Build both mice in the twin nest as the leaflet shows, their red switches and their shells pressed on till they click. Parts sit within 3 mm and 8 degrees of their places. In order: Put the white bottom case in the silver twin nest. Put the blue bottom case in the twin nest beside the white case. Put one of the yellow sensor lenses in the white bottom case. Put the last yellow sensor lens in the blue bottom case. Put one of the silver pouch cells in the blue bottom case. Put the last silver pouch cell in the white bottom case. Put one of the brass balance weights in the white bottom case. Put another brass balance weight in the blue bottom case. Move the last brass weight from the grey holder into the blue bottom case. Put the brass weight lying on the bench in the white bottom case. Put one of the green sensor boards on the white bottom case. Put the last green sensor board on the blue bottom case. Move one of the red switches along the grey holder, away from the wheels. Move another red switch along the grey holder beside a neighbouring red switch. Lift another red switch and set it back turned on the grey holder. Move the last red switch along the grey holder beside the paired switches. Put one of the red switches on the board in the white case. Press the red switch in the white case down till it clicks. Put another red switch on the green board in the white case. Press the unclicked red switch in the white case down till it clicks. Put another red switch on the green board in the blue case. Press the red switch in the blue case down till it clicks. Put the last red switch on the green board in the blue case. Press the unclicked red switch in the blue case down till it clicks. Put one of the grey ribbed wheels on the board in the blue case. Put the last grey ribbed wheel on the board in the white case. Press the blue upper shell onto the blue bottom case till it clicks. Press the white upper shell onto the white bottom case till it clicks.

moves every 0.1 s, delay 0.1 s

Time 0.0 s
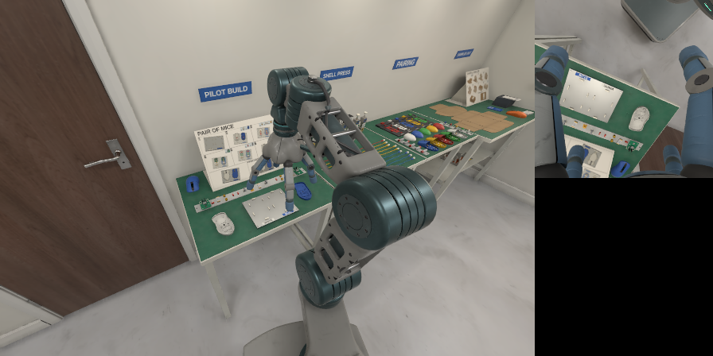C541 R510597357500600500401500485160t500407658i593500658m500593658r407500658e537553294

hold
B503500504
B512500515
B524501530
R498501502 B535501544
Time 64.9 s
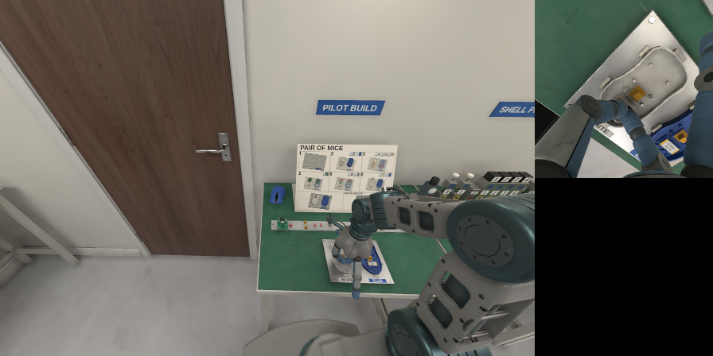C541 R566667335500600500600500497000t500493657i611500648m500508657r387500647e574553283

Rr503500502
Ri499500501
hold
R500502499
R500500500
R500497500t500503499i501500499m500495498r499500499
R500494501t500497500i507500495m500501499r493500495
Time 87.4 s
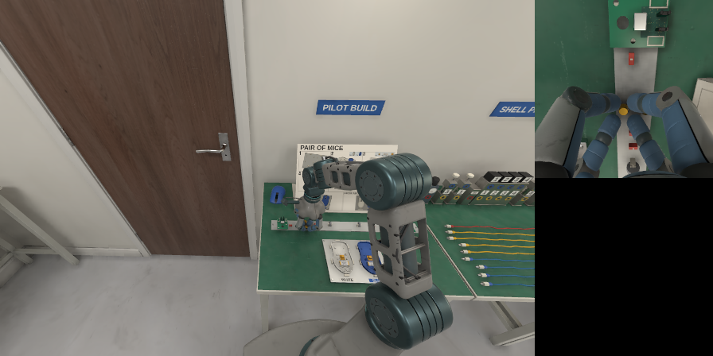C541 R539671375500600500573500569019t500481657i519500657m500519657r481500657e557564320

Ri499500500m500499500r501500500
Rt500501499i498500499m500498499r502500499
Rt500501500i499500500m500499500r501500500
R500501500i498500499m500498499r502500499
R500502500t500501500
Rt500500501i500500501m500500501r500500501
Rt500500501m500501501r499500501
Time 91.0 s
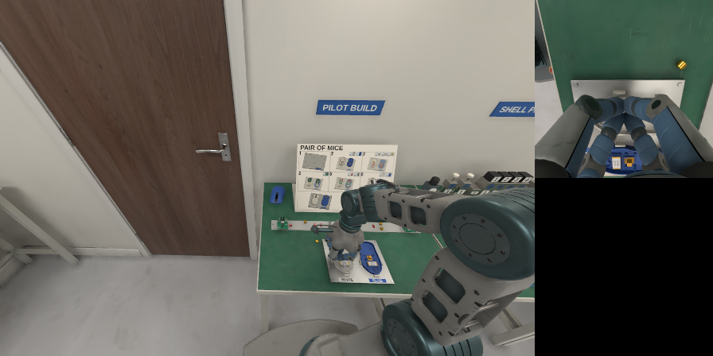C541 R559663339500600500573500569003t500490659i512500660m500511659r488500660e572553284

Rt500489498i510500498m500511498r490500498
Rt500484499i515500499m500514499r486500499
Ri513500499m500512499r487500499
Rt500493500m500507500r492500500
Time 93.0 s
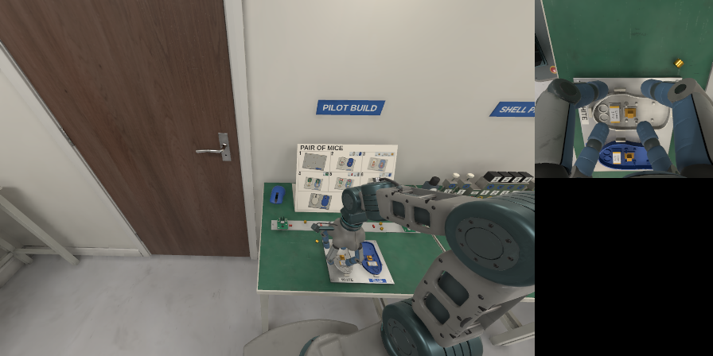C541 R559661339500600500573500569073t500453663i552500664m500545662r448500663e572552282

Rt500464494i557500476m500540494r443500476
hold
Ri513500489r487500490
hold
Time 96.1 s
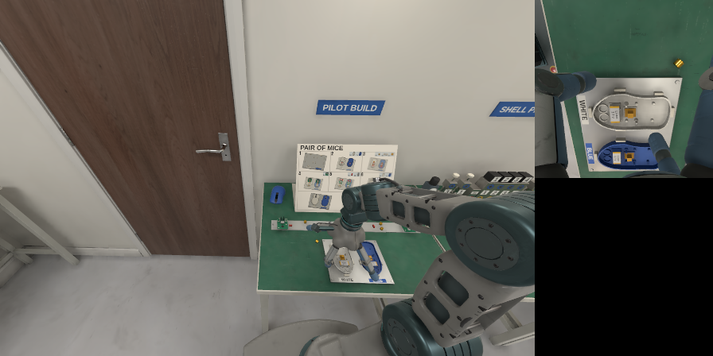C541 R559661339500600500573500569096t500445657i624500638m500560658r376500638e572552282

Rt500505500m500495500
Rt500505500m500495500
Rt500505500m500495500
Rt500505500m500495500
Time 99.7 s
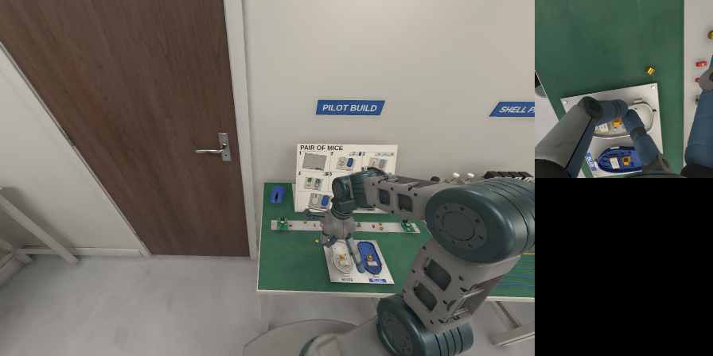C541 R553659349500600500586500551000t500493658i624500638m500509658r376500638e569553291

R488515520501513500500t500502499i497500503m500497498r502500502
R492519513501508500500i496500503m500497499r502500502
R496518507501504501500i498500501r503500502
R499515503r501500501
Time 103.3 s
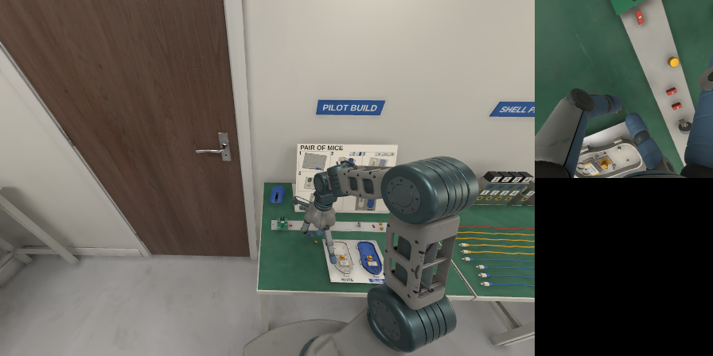C541 R545665361500600500595500531016t500482658i623500639m500517658r377500639e563557306

hold
hold
Rt500499500m500501500
Rt500489504i496500504m500511504r504500504
Rt500466507i486500510m500534507r513500510
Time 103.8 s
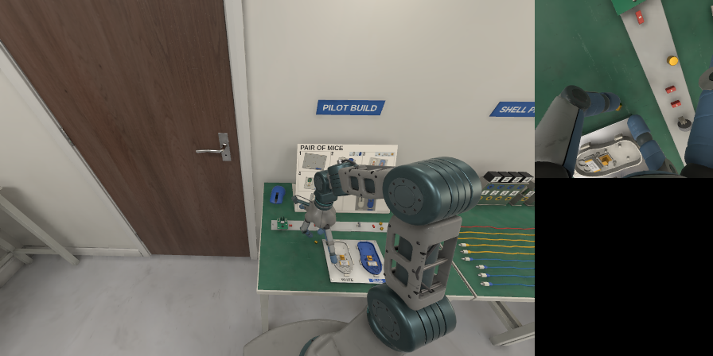C541 R545665361500600500595500531021t500480657i624500638m500520658r376500638e563556306

Rt500443504i476500516m500558504r523500516
Rt500442496i474500515m500561496r526500515
Rt500460493m500544493r519500510
Ri490500505
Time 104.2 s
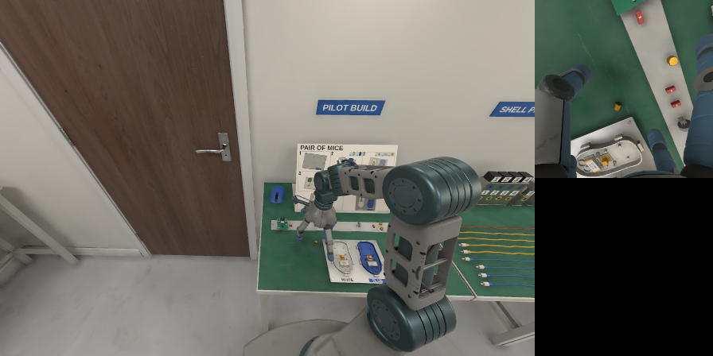C541 R545665361500600500595500531106t500435665i608500650m500561665r392500650e563556306

hold
hold
Rt500505499i493500500m500495499r507500500
Rt500512499i488500500m500489499r513500500
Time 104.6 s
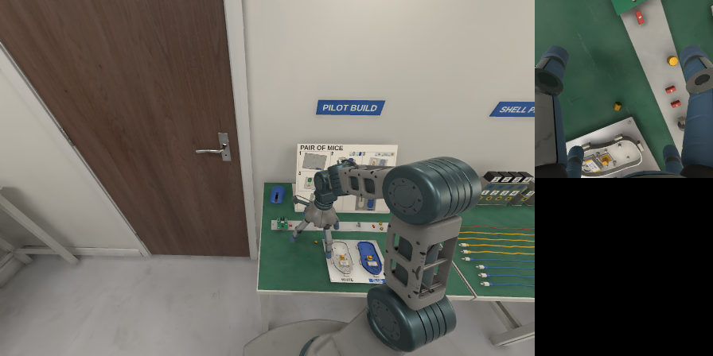C541 R545665361500600500595500531160t500407658i594500657m500593658r406500657e563556306

Rt500511500i488500500m500489500r512500500
Rt500512500i489500500m500489500r512500500
Rt500512500i489500500m500488500r512500500
Rt500511500i489500500m500489500r512500500
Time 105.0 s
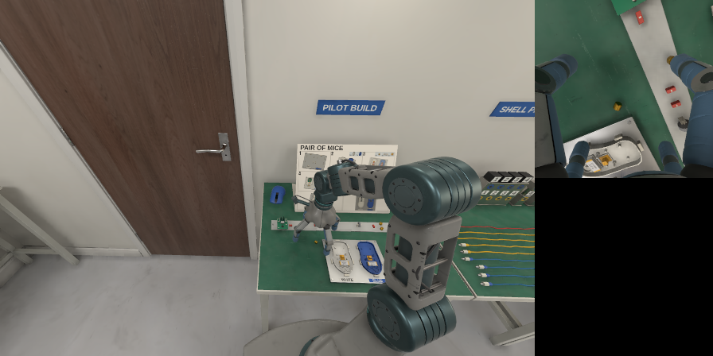C541 R545665361500600500595500531142t500420658i580500658m500581658r420500658e563556306

Rt500511500i489500500m500489500r512500500
Rt500512500i489500500m500489500r512500500
Rt500512500i489500500m500489500r512500500
Rt500512500i489500500m500489500r512500500
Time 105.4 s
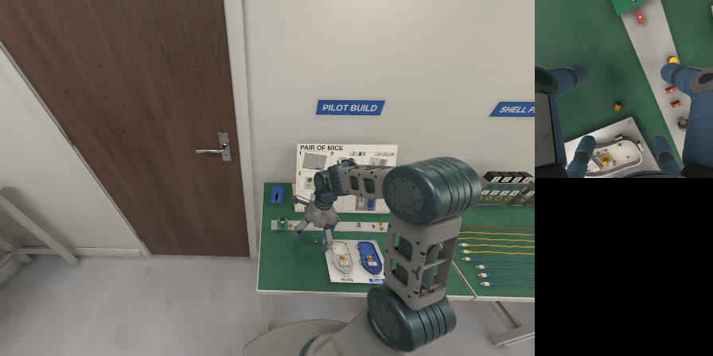C541 R545665361500600500595500531113t500435658i568500658m500568658r434500658e563556306

Rt500512500i489500500m500489500r512500500
Rt500512500i489500500m500489500r512500500
Rt500512500i488500500m500488500r512500500
Rt500512500i488500500m500488500r512500500
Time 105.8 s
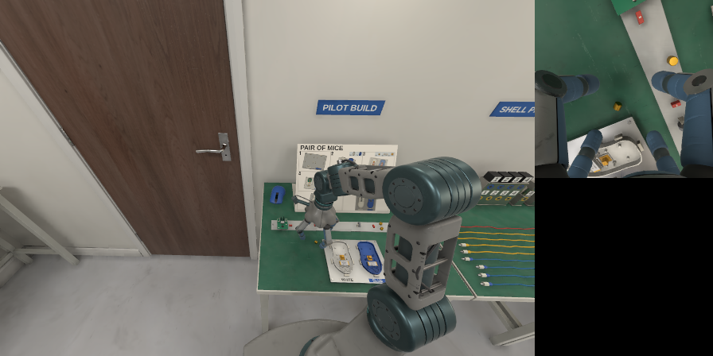C541 R545665361500600500595500531085t500451658i555500658m500555658r448500658e563556306

Rt500513500i487500500m500487500r513500500
Rt500513500i487500500m500487500r513500500
Rt500513500i487500500m500487500r513500500
Rt500513500i487500500m500487500r513500500
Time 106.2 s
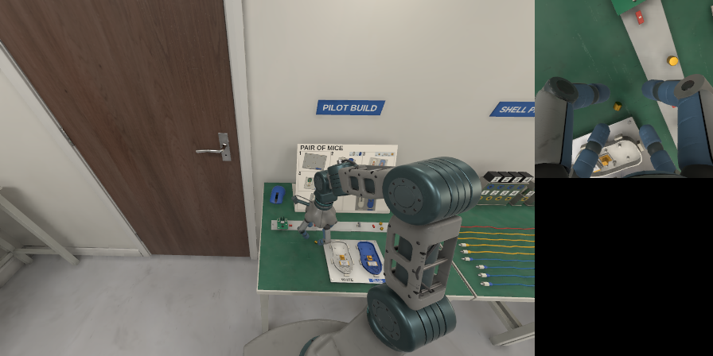C541 R545665361500600500595500531055t500466658i540500658m500540658r463500658e563556306

Rt500506500i487500500m500487500r513500500
Rt500506499i488500499m500488499r506500499
Ri493500499m500493499r506500499
Rt500502499i498500499m500498499r502500499
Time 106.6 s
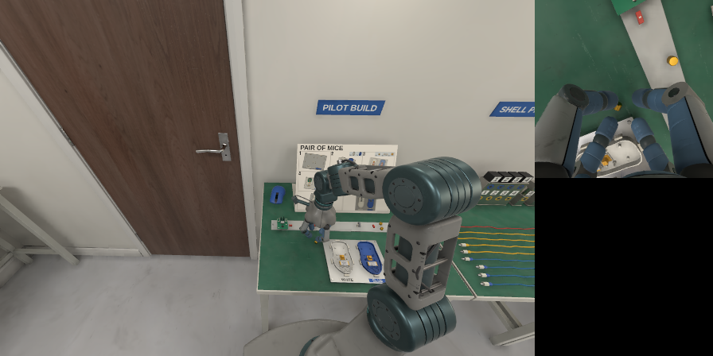C541 R545665361500600500595500531028t500478658i525500658m500525658r477500658e563556306

Rt500504499i495500498m500495498r507500498
Rt500500501i498500500m500498500r502500500
Rt500501500i496500499m500496499r503500499
Rt500498501i500500501m500500501r499500501
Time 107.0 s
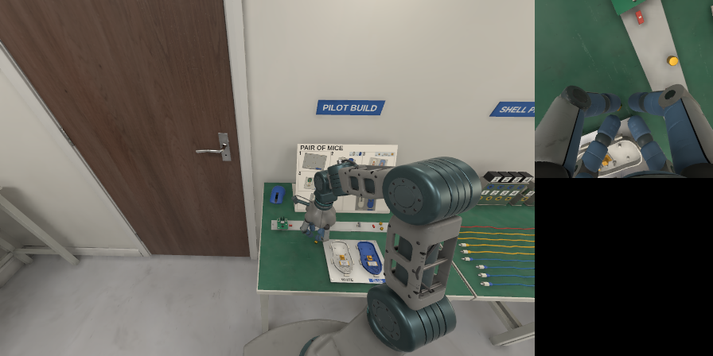C541 R545665361500600500595500531019t500482657i520500656m500520656r481500656e563556306

Rt500499500
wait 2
R501498499500490500500
R502497498500481499500
R502499498500479499500
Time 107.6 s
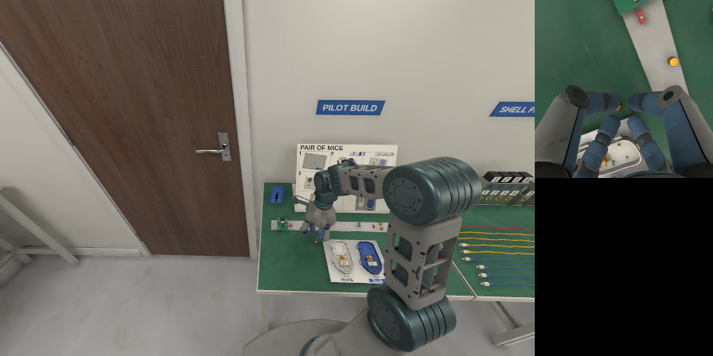C541 R545664361500600500593500536021t500480657i520500657m500520657r480500657e563556306

R502501498500482500500
R501502499500489500500
hold
hold
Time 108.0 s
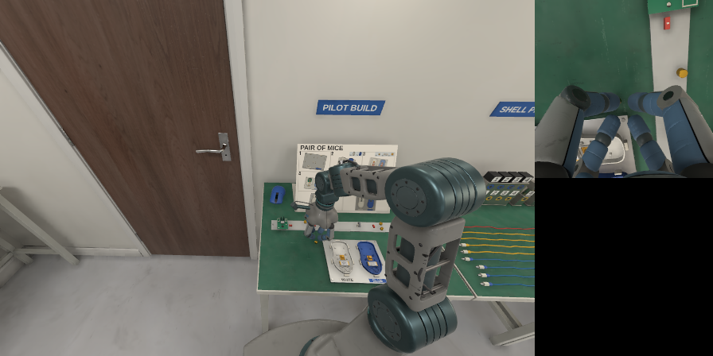C541 R546664361500600500581500558021t500480657i520500657m500520657r480500657e563556305

hold
R500495500
R500491500
R500492500
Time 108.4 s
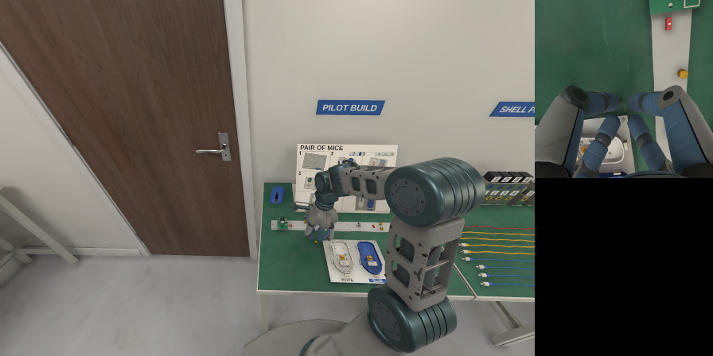C541 R546664360500600500581500559021t500480657i520500657m500520657r480500657e563556305

hold
hold
hold
Rt500496502i505500502m500504502r494500502
Rt500479506i523500506m500520506r477500506
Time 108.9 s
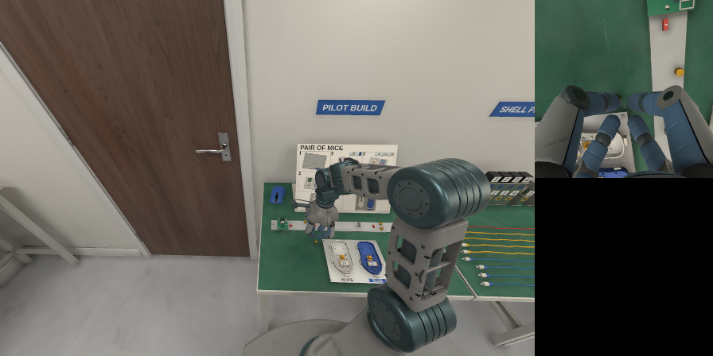C541 R546662361500600500581500559021t500480657i520500657m500520657r480500657e564556304

Rt500454506i566500502m500547506r434500503
Rt500447502i587500487m500558502r413500487
Rt500450495i579500475m500544498r421500475
Ri548500476m500525496
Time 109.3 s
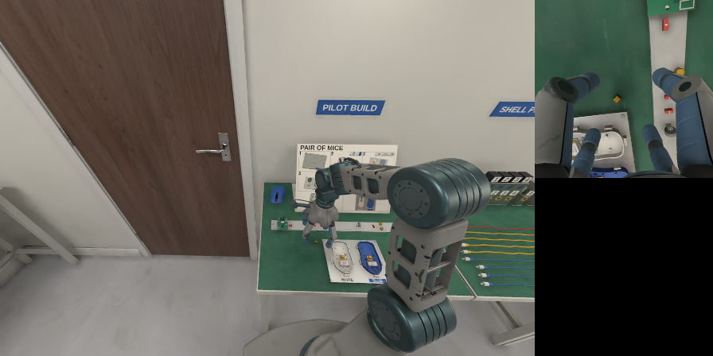C541 R546662361500600500581500559102t500438664i575500663m500559665r425500663e564556304

Rt500484495m500519494
Ri508500493r492500493
Rr496500497
Rt500504499m500499498
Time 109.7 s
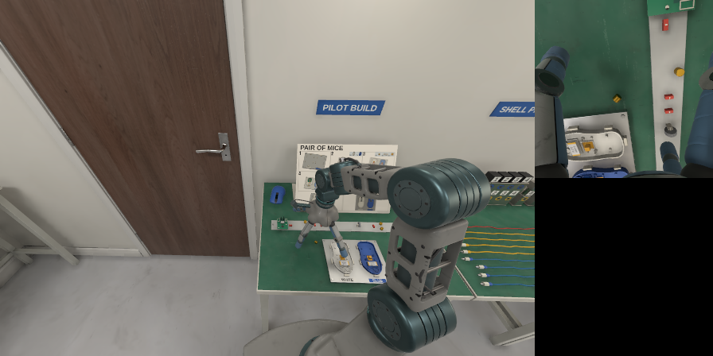C541 R546662361500600500581500559160t500407658i622500640m500589659r378500640e564556304

Rt500505500
Rt500504500m500496500
Rt500505500m500495500
Rm500495500
Rt500504500m500495500
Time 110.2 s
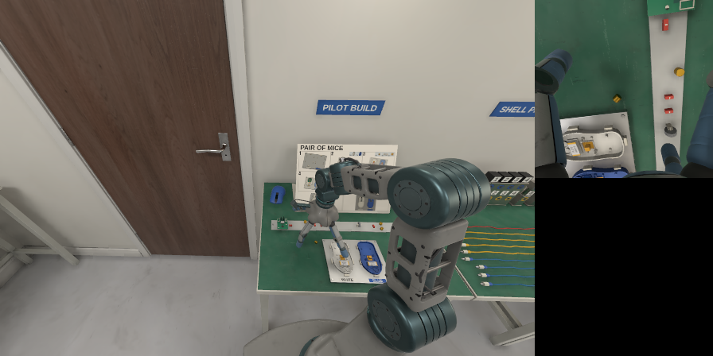C541 R546662361500600500581500559156t500413658i624500638m500587658r376500638e564556304

Rt500504500m500496500
Rt500504500m500495500
Rt500504500m500496500
Rt500504500m500496500
Rt500504500m500496500
Rt500504500m500496500
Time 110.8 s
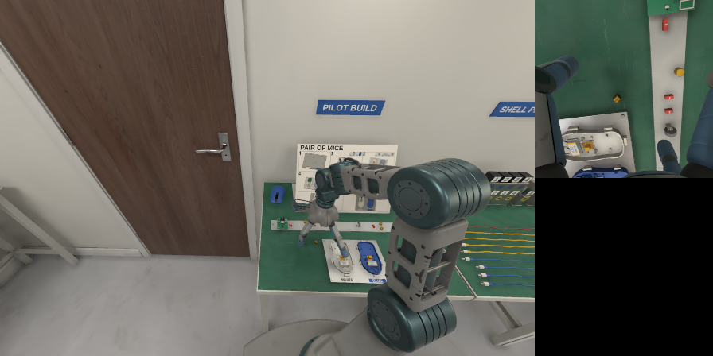C541 R546662361500600500581500559137t500422658i624500638m500578658r376500638e564556304

Rt500504500m500496500
Rt500504500m500496500
Rt500504500m500496500
Rt500504500m500496500
Rt500504500m500496500
Rt500504500m500496500
Rt500504500m500495500
Rt500504500m500495500
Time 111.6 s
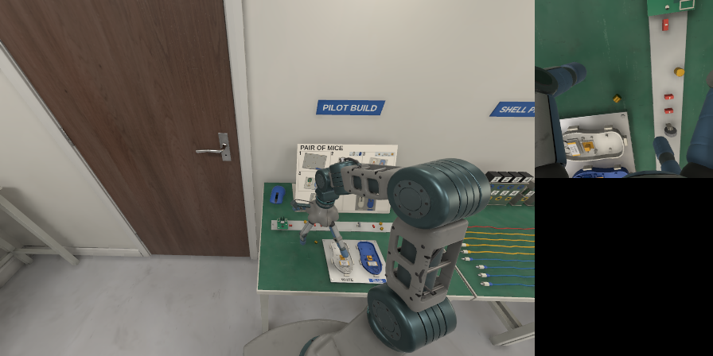C541 R546662361500600500581500559119t500431658i624500638m500569658r376500638e564556304

Rt500504500m500495500
Rt500504500m500495500
Rt500504500m500495500
Rt500504500m500495500
Rt500504500m500495500
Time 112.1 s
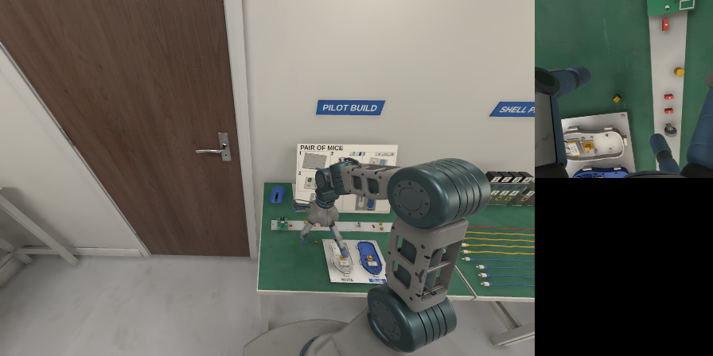C541 R546662361500600500581500559107t500437658i624500638m500563658r376500638e564556304

Rt500505500m500495500
Rt500505500m500495500
Rt500505500m500495500
Rt500505500m500495500
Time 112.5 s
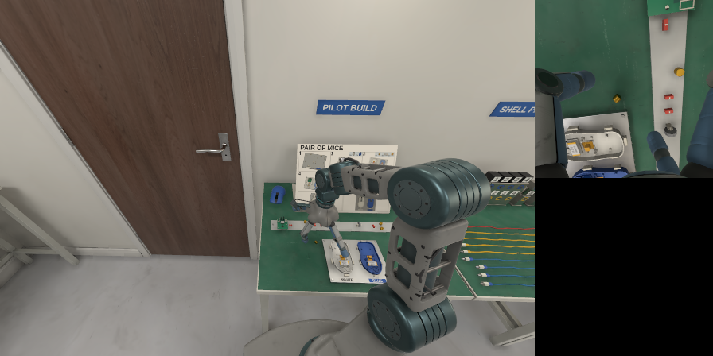C541 R546662361500600500581500559094t500443658i624500638m500557658r376500638e564556304

Rt500505500m500495500
Rt500505500m500495500
Rt500505500m500495500
Rt500505500m500495500
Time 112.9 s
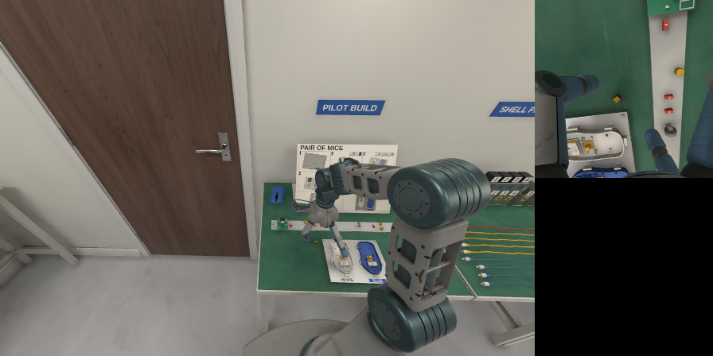C541 R546662361500600500581500559083t500449658i624500638m500551658r376500638e564556304

Rt500506500m500495500
Rt500506500m500495500
Rt500506500m500494500
Rt500506500m500494500
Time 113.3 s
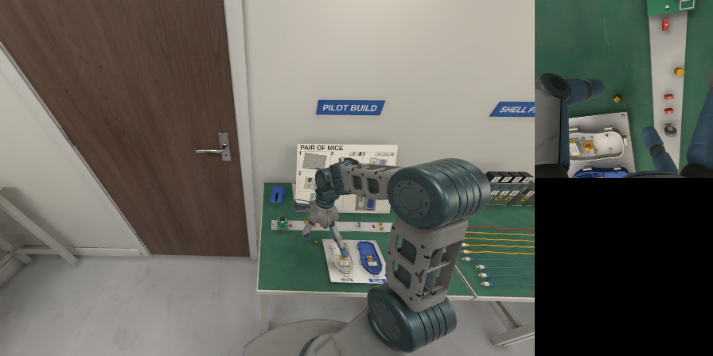C541 R546662361500600500581500559070t500456658i624500638m500545658r376500638e564556304

Rt500506500m500494500
Rt500506500m500494500
Rt500506500m500494500
Rt500506500m500494500
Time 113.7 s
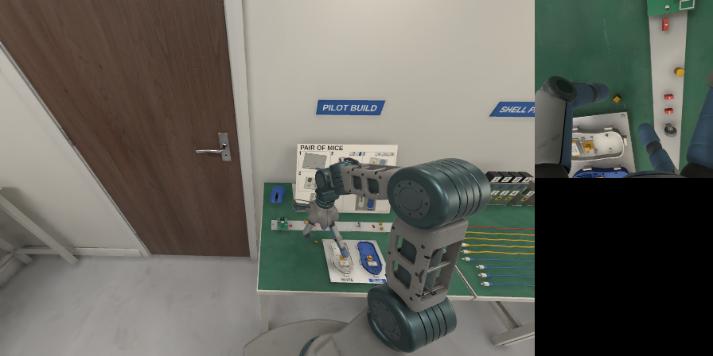C541 R546662361500600500581500559055t500464658i624500638m500538658r376500638e564556304

Rt500506500m500494500
Rt500506500m500494500
Rt500506500m500494500
Rt500506500m500494500
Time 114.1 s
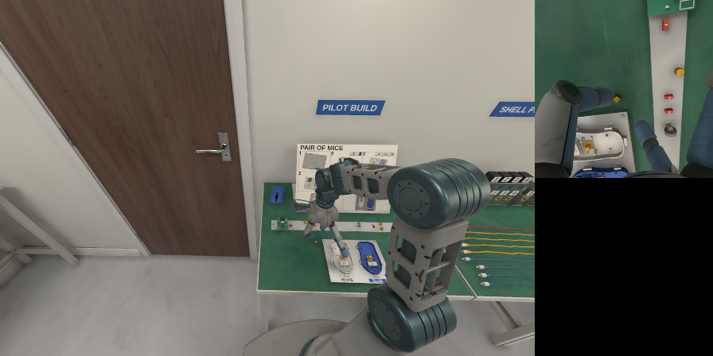C541 R546662361500600500581500559041t500471658i624500638m500531658r376500638e564556304

Rt500506500m500494500
Rt500506500m500494500
Rt500506500m500494500
Rt500506500m500494500
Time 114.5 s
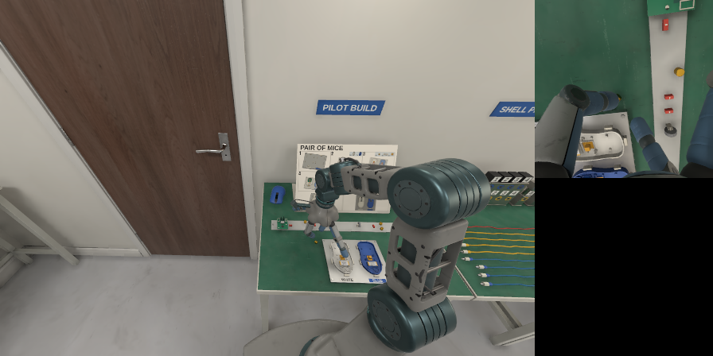C541 R546662361500600500581500559026t500479658i624500638m500524658r376500638e564556304

Rt500506500m500494500
Rt500506500m500494500
Rt500506500m500494500
Rt500506500m500494500
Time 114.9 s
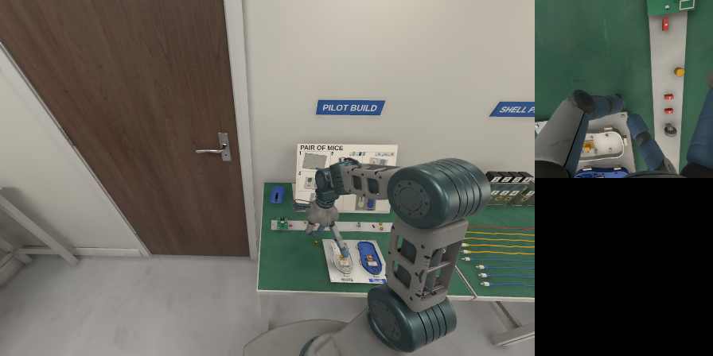C541 R546662361500600500581500559012t500486658i624500638m500517658r376500638e564556304

Rt500506500m500494500
Rt500505499m500494499
R500500499500506500500m500494499
R501498497500517500500m500494500
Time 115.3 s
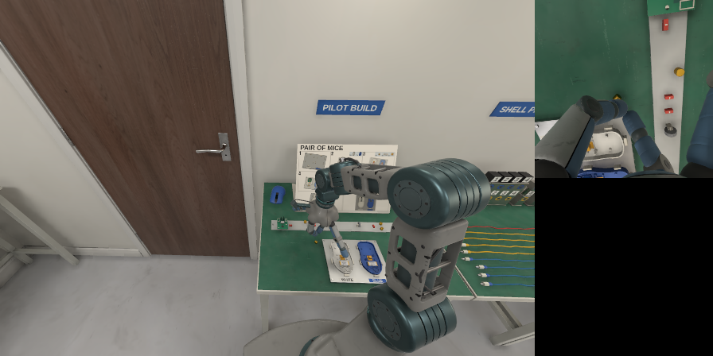C541 R546662360500600500582500558000t500493658i624500638m500511658r376500638e564556304

R501501496500526500500t500503498i500500501m500496498r501500501
R501508495499530500500t500504499i498500502r503500503e502504500
R500515496500525500500i496500504e500505504
R501518497500515500500t500503499i494500505r503500503
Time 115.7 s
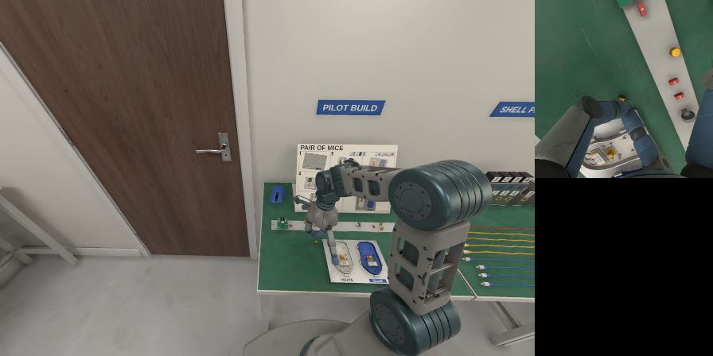C541 R546664359501600500597500524000t500494658i623500639m500510658r377500639e564556303

R500515499500506501500t500502499m500497499
R500508500i498500502
hold
Rr499500499
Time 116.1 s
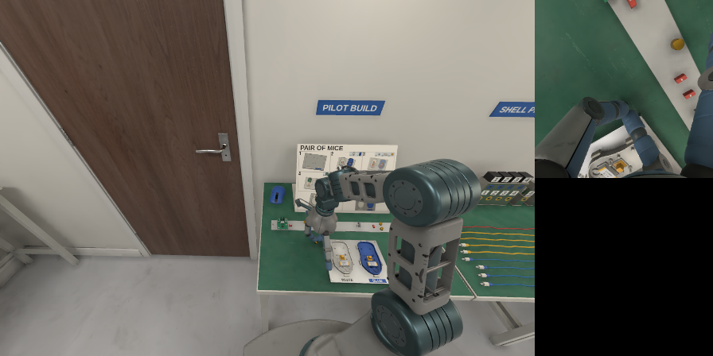C541 R546669358500600500599500515000t500494658i618500643m500510658r380500641e563557306

Ri501500499
R500501499t500501499i503500498
R500503500
R500505500
R500505500
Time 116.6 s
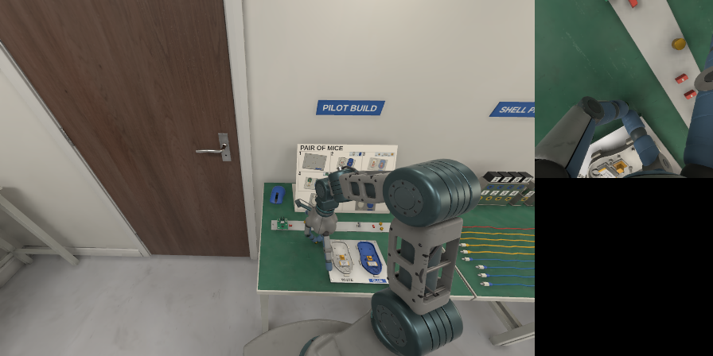C541 R546670358500600500599500515000t500494658i620500642m500510658r379500641e563558306

R500504500i501500499
hold
hold
R498501502t500502500
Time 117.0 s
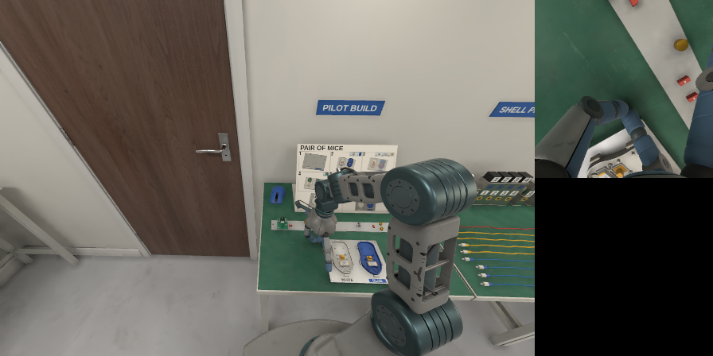C541 R546671358500600500599500515000t500494657i621500641m500510658r379500641e563558307

R496501504
R496501505
R496500505
R497499504t500502499
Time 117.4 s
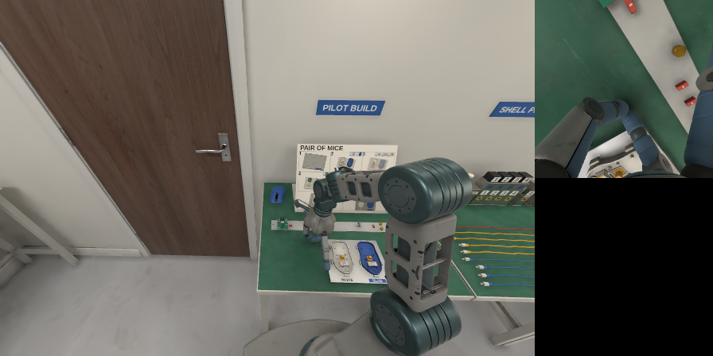C541 R545671360500600500599500515000t500494658i622500640m500510658r379500641e562558308

R497497504t500501499
R499492502t500498499i501500499m500500499r499500499
R500488500t500491499i502500498m500506499r498500498
R501486499t500487499m500510499r497500497
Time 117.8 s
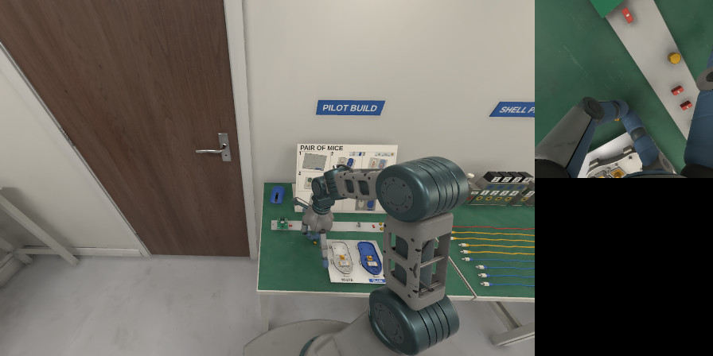C541 R544670361500600500599500515000t500493658i622500640m500510658r379500641e562558309

R501487499t500489500i502500498m500509500
R500492499
R500497499
hold
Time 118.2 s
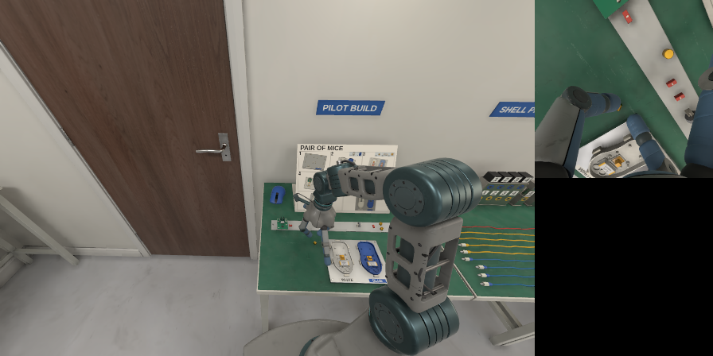C541 R544665361500600500599500515019t500481657i624500638m500519657r376500638e563557306

hold
Rt500499500m500501500
Rt500489504i496500504m500511504r504500504
Rt500466507i486500510m500534507r514500510
Rt500444504i476500516m500558504r524500516
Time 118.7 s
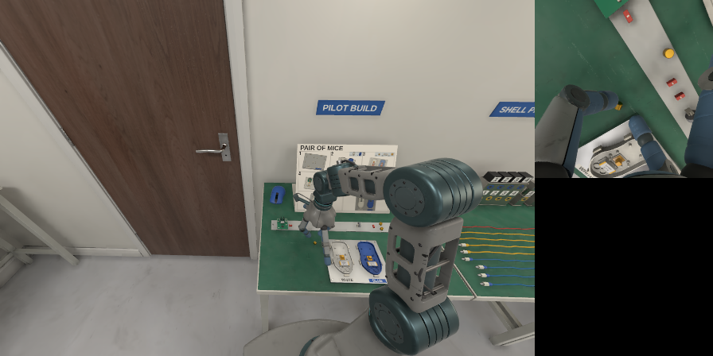C541 R544664361500600500599500515033t500473660i622500640m500525660r378500640e563557305

Rt500441496i474500515m500561496r526500515
Rt500460493m500544493
Rt500481494i490500505r510500505
hold
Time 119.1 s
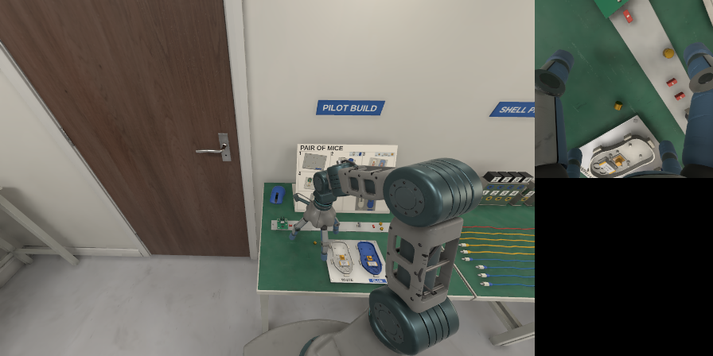C541 R544664361500600500599500515153t500413660i598500655m500584661r402500655e563557306

hold
Rt500505500i493500501m500495500r507500501
Rt500512500i488500500m500489499r513500500
Rt500512500i489500500
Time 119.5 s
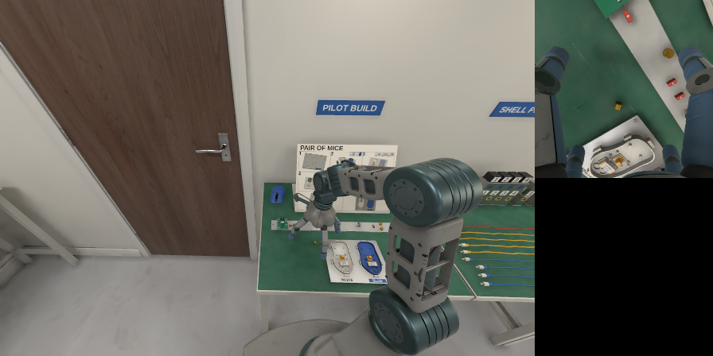C541 R544664361500600500599500515160t500410658i590500658m500590658r410500658e563557306

Rt500511499i490500499m500490499r510500499
Rt500511500i489500500m500489500r511500500
Rt500512500i489500500m500488500r512500500
Rt500512500i489500500m500488500r512500500
